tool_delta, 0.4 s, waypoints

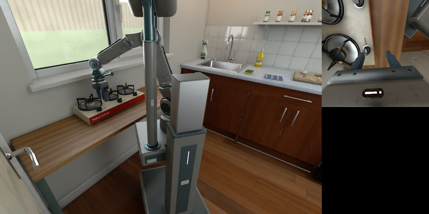R -375 435 909, 0 100 0, 78 1 -63, 64. Base. Camera 605, 0 48 88, 100 0 0

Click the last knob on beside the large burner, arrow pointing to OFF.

R522546460500500499506 B500500500
